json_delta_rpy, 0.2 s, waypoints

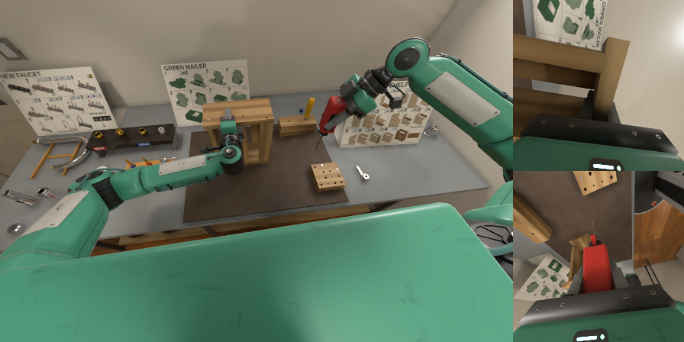R 500 -293 332, 9 51 -85, -98 18 0, 42. L 637 14 276, 100 -1 0, 0 0 100, 18. Base. Head -9 58. Camera 124 -12 701, 52 -8 -85, -15 -99 0

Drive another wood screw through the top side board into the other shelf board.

{"right": {"position": {"x": -8.9, "y": -18.6, "z": -56.7}, "rotation": {"roll": 0.4, "pitch": 0.0, "yaw": 2.9}, "grip": 0.29}, "left": {"position": {"x": 0.1, "y": -0.9, "z": 1.6}, "rotation": {"roll": 0.0, "pitch": -0.5, "yaw": 0.0}, "grip": 0.00}}
